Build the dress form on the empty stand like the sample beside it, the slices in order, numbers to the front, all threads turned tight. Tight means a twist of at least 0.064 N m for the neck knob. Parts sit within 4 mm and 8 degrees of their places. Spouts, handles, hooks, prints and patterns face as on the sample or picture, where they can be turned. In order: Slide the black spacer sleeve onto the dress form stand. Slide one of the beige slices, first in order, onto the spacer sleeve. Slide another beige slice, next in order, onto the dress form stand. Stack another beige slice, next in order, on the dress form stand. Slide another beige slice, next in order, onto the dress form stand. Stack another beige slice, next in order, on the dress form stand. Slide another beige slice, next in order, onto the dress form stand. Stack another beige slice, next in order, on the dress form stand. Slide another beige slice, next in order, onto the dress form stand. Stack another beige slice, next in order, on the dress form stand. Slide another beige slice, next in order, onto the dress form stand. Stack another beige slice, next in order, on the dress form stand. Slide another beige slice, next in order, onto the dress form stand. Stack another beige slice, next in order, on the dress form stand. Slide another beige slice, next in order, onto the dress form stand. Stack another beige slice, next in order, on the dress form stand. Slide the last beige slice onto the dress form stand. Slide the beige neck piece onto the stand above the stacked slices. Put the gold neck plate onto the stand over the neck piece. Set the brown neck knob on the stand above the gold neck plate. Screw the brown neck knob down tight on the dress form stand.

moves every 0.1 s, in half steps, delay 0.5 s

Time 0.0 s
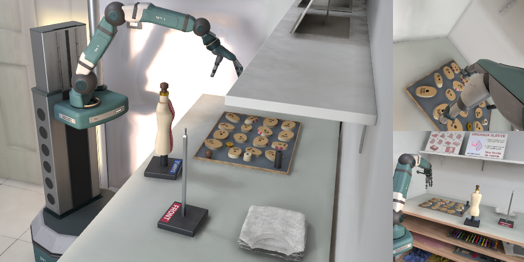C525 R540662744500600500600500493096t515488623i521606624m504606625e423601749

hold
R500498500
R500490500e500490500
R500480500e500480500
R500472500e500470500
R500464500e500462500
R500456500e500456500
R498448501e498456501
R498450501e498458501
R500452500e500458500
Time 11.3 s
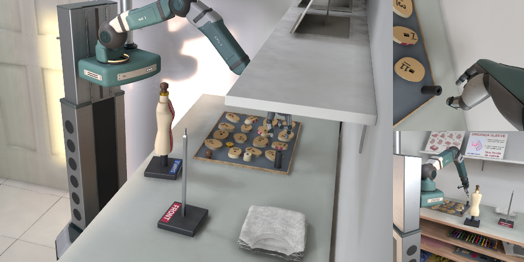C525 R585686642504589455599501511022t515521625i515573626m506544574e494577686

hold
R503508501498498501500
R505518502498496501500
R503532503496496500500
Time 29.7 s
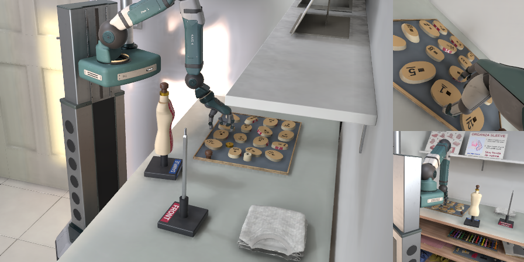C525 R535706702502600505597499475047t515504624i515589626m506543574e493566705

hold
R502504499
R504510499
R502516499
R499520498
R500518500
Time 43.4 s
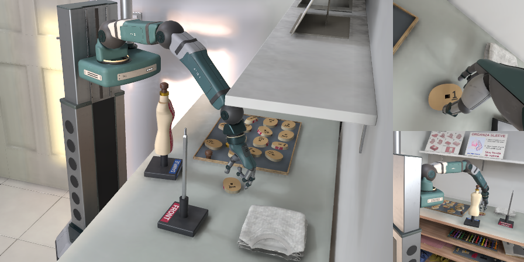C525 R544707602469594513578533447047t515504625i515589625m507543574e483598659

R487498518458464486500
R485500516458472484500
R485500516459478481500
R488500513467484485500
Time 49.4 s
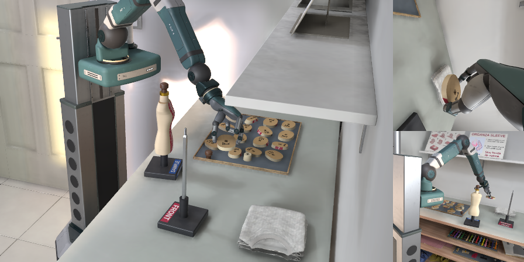C525 R531662588490581442598498480039t515508624i515580626m507543567e465557670

R455424442500512500500
R451434437500512500500
R447450432498512501500
R450468435498512501500
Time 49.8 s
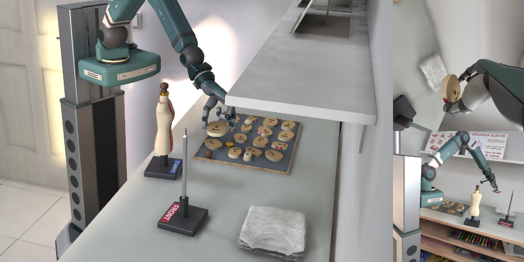C525 R523647578486580442596498473039t515508624i515580626m507543567e459553671

R456486446500510500500
R468498459500508500500
R477502472
R489502487
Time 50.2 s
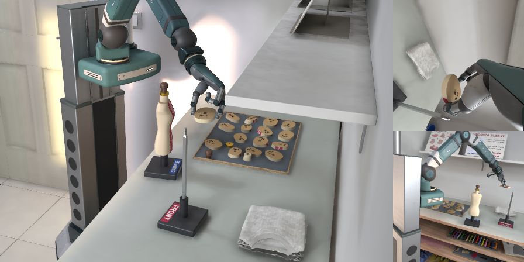C525 R513632565481580443594498465039t515508624i515580626m507543567e454550671

hold
Rt499505500m500501499
R498500501500500500500
hold
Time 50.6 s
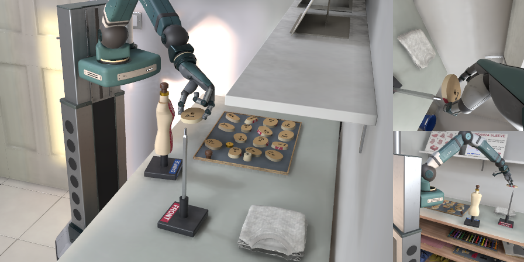C525 R505629555477580444591498459039t515508624i515580626m507543567e451553666

hold
R492500495499502498500
R484500491499504498500
R484504491
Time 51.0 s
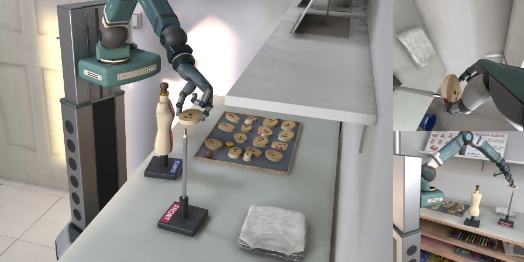C525 R504629554477580444591498459039t515508624i515580626m507544567e451553665

R490510495500502500500
R495520498
R497526499
R498524501
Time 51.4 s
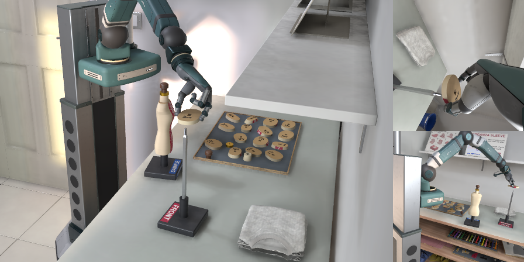C525 R503629553477580444591497458039t514508624i515580626m507544566e451553665

R500520500
R500514500
R500512500
hold
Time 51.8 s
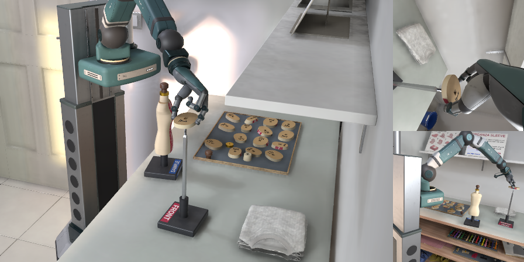C525 R501632552476580444590497456039t514508624i515580626m507544566e450554664

hold
hold
hold
R501508502
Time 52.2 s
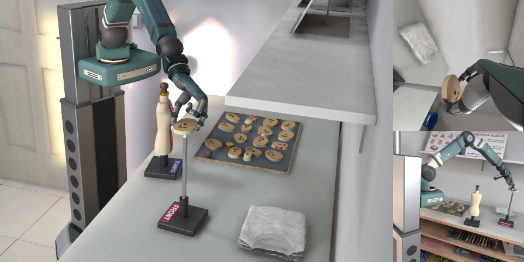C525 R501636552476580444590497456039t514508624i515580626m507544566e451555663

R501516502
R501520502
R500520500
R500520500t501505500i500494499
R500520500
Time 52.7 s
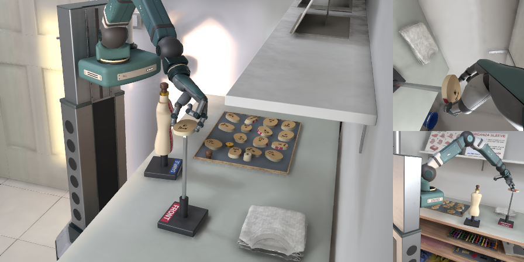C525 R501637552476580444590497456039t514508624i515580626m507544566e451555663

R501524502
R501532502
R500546500
R500558500
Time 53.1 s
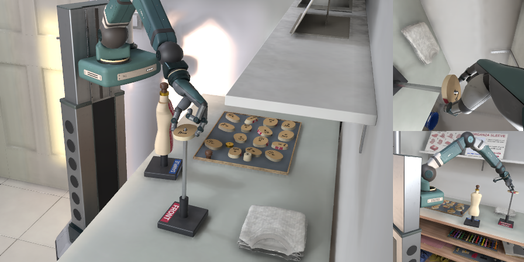C525 R501641553476580444590497457039t514508624i515580626m507544566e452557661

R500566500
R500572500
R500576500
R501576502
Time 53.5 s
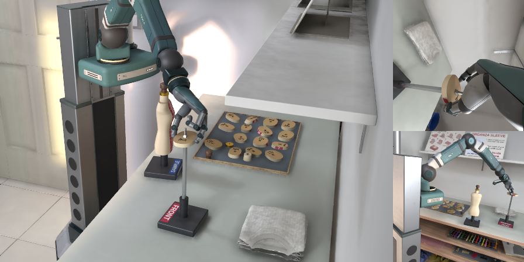C525 R501647553476580444590497457039t515508624i515580625m507544566e452558660

R501576502
R500576500
R500574500
R501570502
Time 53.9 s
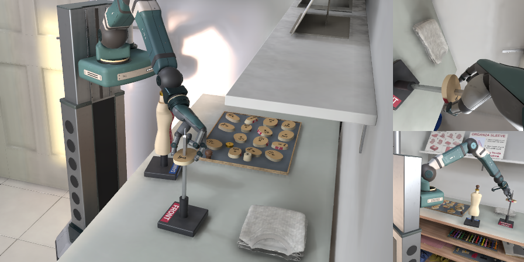C525 R501662553476580445590497457039t515508624i515580625m507544566e455565656

R501558502
R501546502
R500532500
R500522500
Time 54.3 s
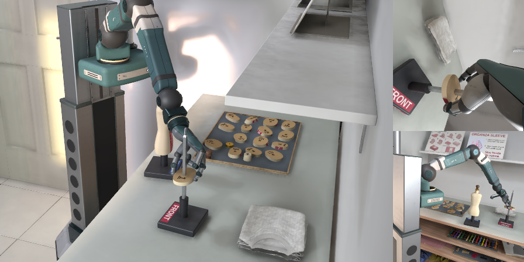C525 R501678553476580445590497456039t515508624i515580625m507544566e457574650

R501514502
R501510502t500504500i501496500
Rt500501500i500499500
Rt500499500i500501500
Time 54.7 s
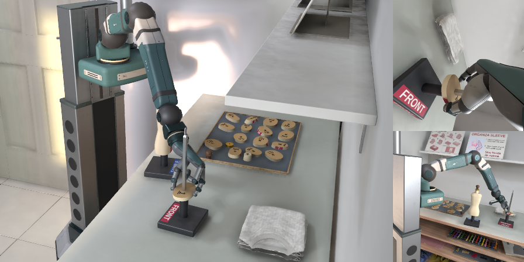C525 R501690553476580445590497457039t515508624i515580625m507544566e459583647

Rt500497500i500503500
Rt500495500i500505500
Rt500493500i500510500m500499504
Rt500498500i500508500m500499505
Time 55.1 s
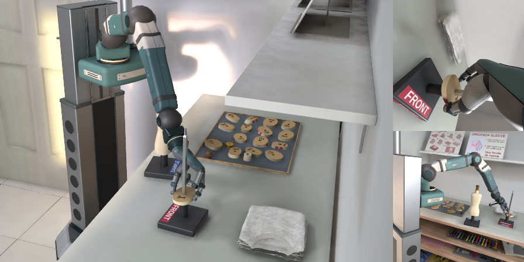C525 R501693553476580444590497457040t515508624i515580625m507544566e459585646

Ri500504500m500500506
Rt501502500m500500504
hold
Rm499500503
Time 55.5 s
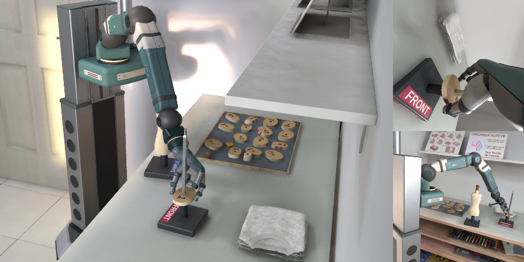C525 R501693553476580444590497457045t514504624i515584625m507544566e459585646

hold
hold
R503490507m500501503
R508478516502498499500
R514472531500496500500m500500501
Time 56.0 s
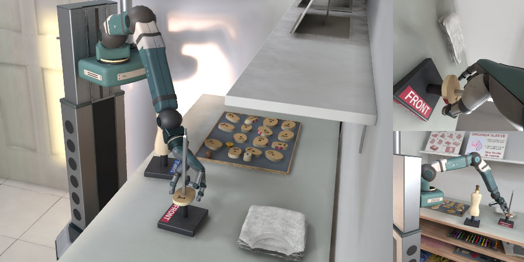C525 R501693553476580444590497457049t515503624i515590625m506543573e459585646

R517470541500494500500m500500499
R513458529
R507442514
R502422499
R500404489
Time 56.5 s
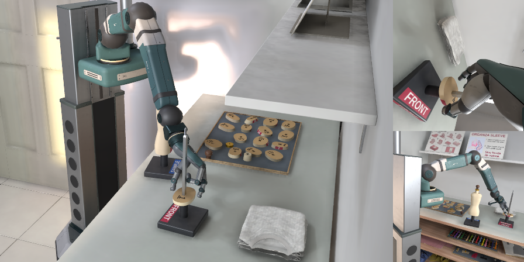C525 R502690555477580444590497458049t515503624i515590625m506544576e460583647

R497396482500502500500
R494394479502504499500
R494396479504504499500
R496398482506504498500
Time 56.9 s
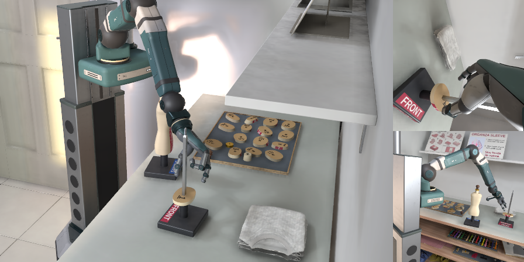C525 R505679561478580444591497460049t515503624i515590625m506544575e460574652

R501410497506504498500
R508426516506502498500
R518446538506498498500
R526466559506496498500
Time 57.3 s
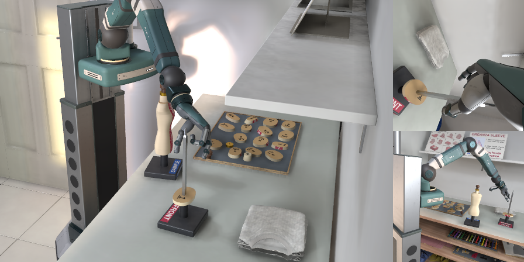C525 R504657557477580445591497458049t515503624i515590625m506544575e456563658

R533486577507496497500
R537502589509494497500
R542516595511494496500
R543526597511494496500
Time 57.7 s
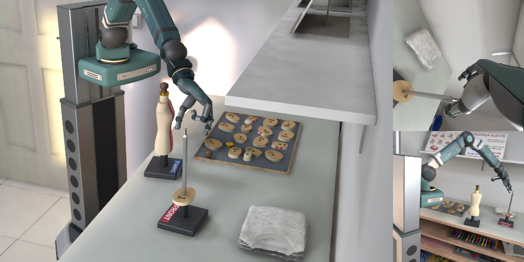C525 R505639558478583448590497456049t515503624i515590625m506544575e453555663

R542532595511494496500
R539536594513496495500
R539540592513496495500
R540540592513496495500
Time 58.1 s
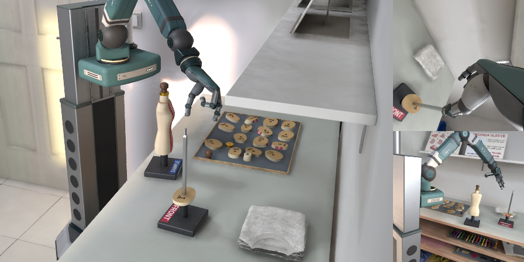C525 R512637575482586452592497460049t515503624i515590625m506544575e452548672

R540542592513496495500
R541542594513496495500
R543542593516496496500
R543540593516498496500
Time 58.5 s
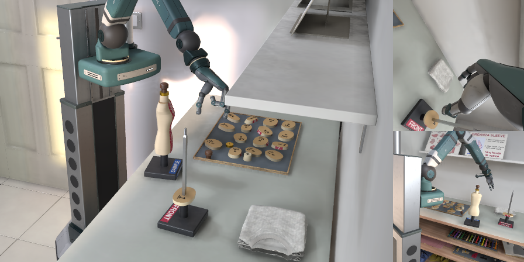C525 R522646598487591460593497463049t515503624i515590625m506544575e455544680

R543540593515498494500
R543540593513498495500
R543540593513496495500
R544540595514498497500
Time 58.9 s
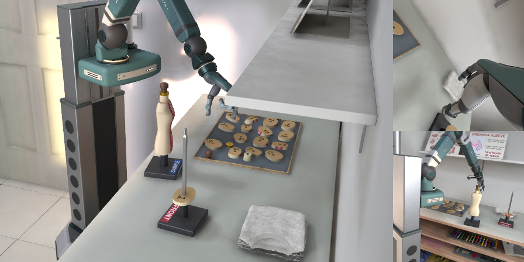C525 R529654615491594467594497465049t515503624i515590625m506544575e458544684

R544538595516498496500
R546536594515498494500
R546536594513498495500
R546536594513498495500
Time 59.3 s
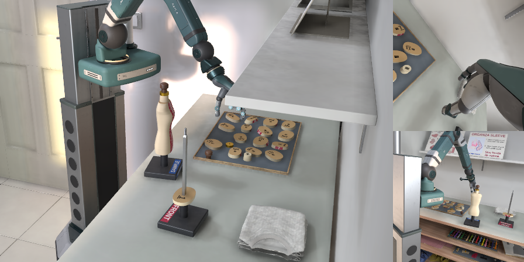C525 R538662635494597477594498467049t515503624i515590625m506544575e464546687

R546534594513498495500
R548534595513496495500
R548532595513496495500
R548532595514496497500
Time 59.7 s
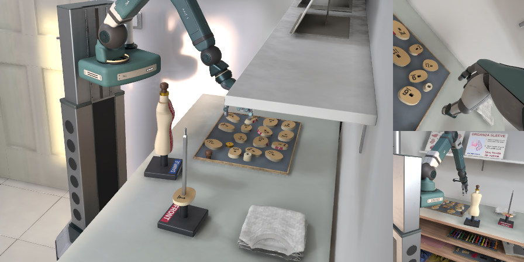C525 R549672657498599488595498469049t515503624i515590625m506544575e473550693

R548530595514496497500
R550530594511496496500
R550528594511496496500
R550528594511496496500
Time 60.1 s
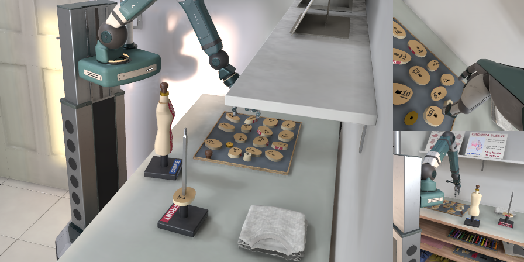C525 R557678674501600497595498470049t515503624i515590625m506544575e479553697

R549528593509496497500
R549530593510494498500
R549534593510494498500
R545532586507494497500
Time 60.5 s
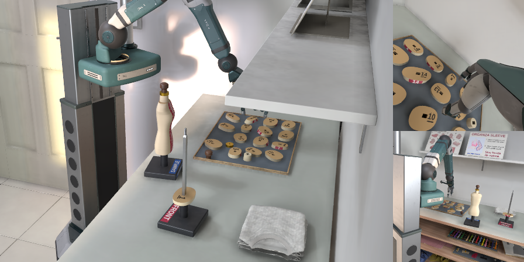C525 R569686697503600507596499473049t515503624i515590625m506544575e489561706

R527520554
R510506520
hold
hold
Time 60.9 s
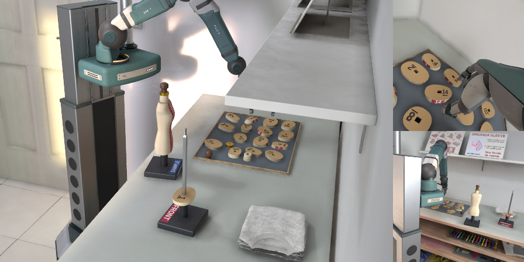C525 R579691714504599513597499476049t515503624i515590625m506544575e495568712

R520518535502496499500
R538536569504494499500
R539544571504492499500
R529542555502492499500
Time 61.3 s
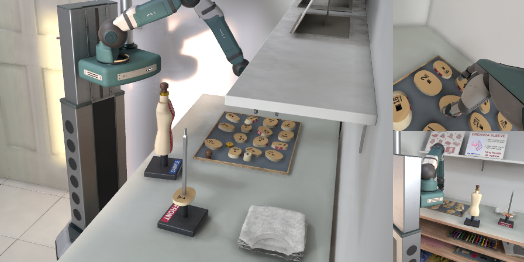C525 R584695723504599516598499479049t515503624i515590625m506544575e499574717

R517534534500494500500
R509526518
R503516507
hold
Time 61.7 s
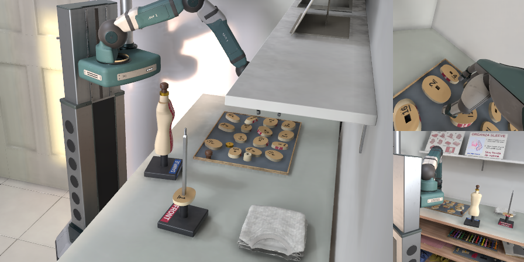C525 R589700732504598518598499482049t515503624i515590625m506544575e501579721

hold
R500498500
hold
hold
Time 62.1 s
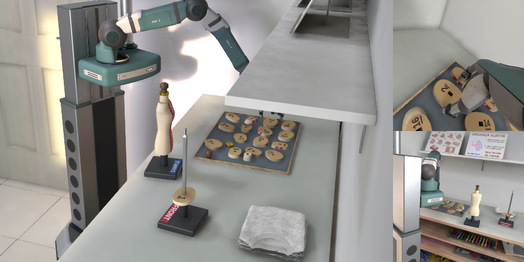C525 R592707739503598518599499485049t515503624i515590625m506544575e505588725

R500506500
R500512500
R500518500
R500520500
R498518501
R500512500t500505500i501495500
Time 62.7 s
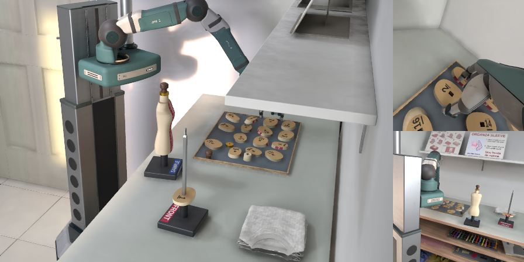C525 R592707739504598518599499485049t515503624i515590625m506544575e505589725

R500506500
Ri500495500
Rt500504500i500495500
Rt500504500i500495500
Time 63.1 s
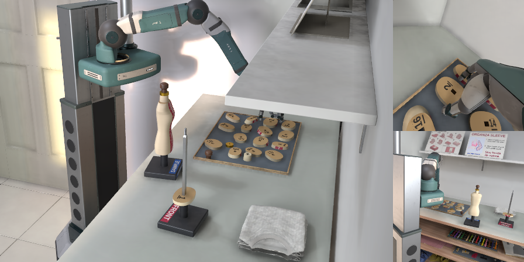C525 R592711739504598518599499485049t515503624i515590625m506544575e506592725

Rt500504500i500495500
Rt500502500i500498500m500500499
Rt500503500i500497500m500500497
Rt500504500i500496500
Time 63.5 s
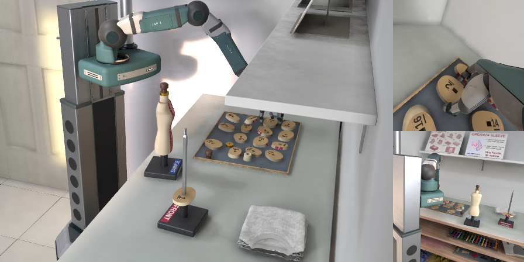C525 R593712739504598518599499485041t515508624i515584625m506544575e506593725

R494500500504506499500m500500497
R489500500512512498500m500500497
R491500499519524495500
R492502496529534491500
R494502496536538487500
R493504494539540483500
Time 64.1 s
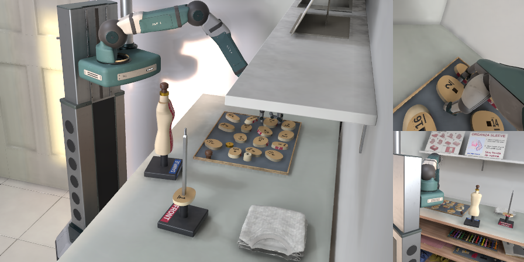C525 R593712739504598518599499485039t515509624i515583625m506544572e506593725

R493504494539538479500m500500499
R493506494540534476500
R494506496538528475500
R494506496533522475500
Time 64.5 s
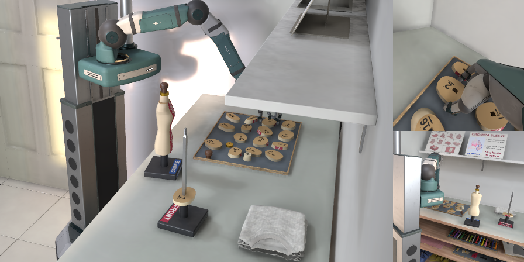C525 R591712739511595530595499469039t514509624i515583625m506544570e506592725

R495506498526516478500
R497502497518510485500t501503500i500497500
R497500499508504493500t500501500i500499500
Rt500499500i500501500
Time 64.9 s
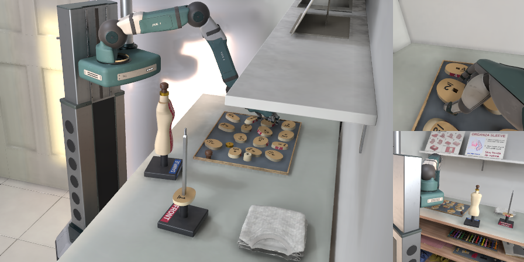C525 R591712739535579550583499444039t515509624i515583625m506544569e507595724

R500502500t500497500i500503500
Rt500495500i500505500
Rt500494500i500507500m500500503
Rt500497500i500505500m500500504
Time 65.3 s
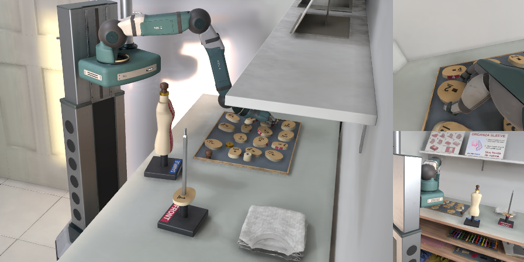C525 R590712739553562558575499433039t515509624i515583625m506544569e508601724

Rm500500504
R500496500m500500503
R500486500
R500476500t500493500i500506500
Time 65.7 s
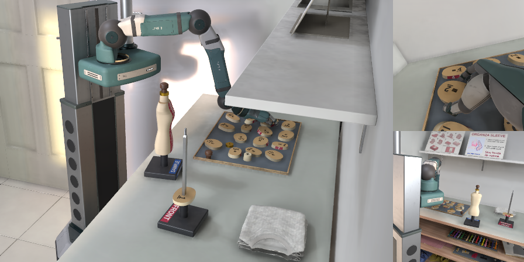C525 R590713739554561558574499433045t515505624i515587625m506544569e508601724

R500478500495498504500t500486499i500513499
R502488499489494511500
R503494501479488518500
R505492502470480524500
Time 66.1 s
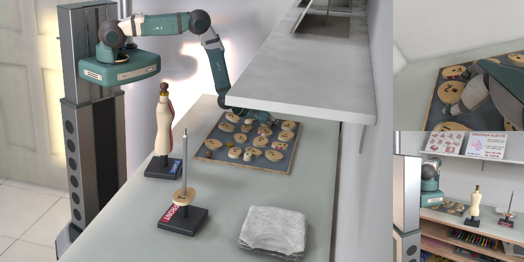C525 R590712739554561558574499433049t515503624i515590625m506544573e508601724

R506492504462474525500
R508492504460468525500
R507492506460464524500
R507494506462462518500
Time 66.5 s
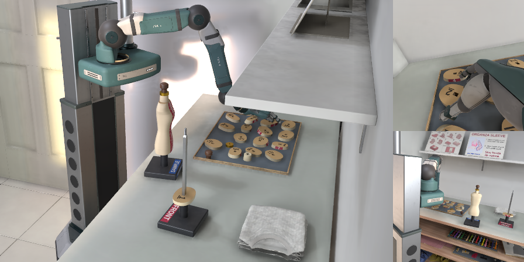C525 R590709739550565557576499435067t515491624i515602625m506544574e507596724

R507494506463460514500
R504496505462456512500
R502496506462454508500
R501498508465454502500
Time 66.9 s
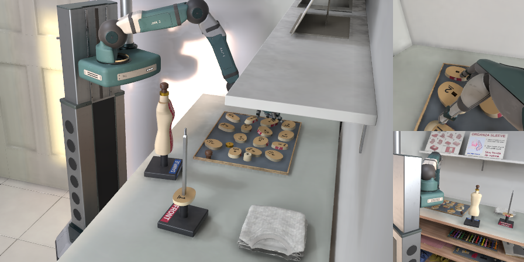C525 R591708739524587542588498453069t515489623i515603624m506544574e505589724

R501498508466454500500
R500498506465454498500
R498498505466454495500
R496500508467454491500
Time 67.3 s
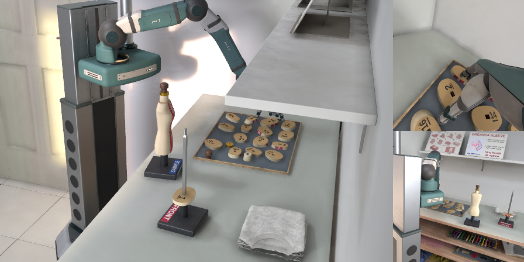C525 R591708739505598520599499483069t515489623i515603624m506544574e505588725

R495500508468454488500
R494500507467456487500
R495500504468458484500
R493502503470462481500
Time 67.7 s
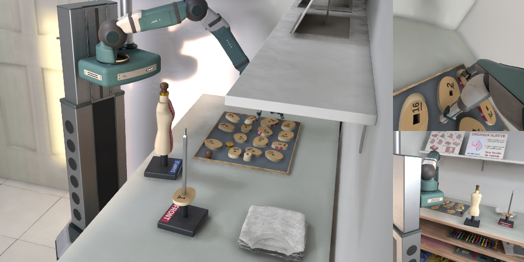C525 R591707740502600495598499518069t515489623i515603624m506544574e504589727

R495500504477472483500
R497500503485482488500
R498500501493492494500
hold
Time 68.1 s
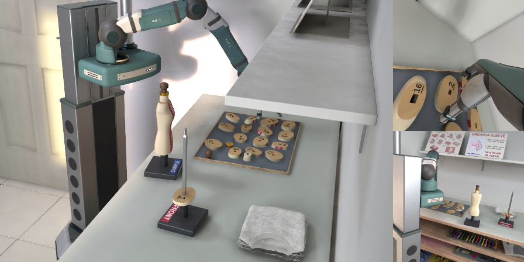C525 R591707740514596476589498546069t515489623i515603624m506544574e504588729

R500500500500500500500
hold
hold
R502504499501502504500
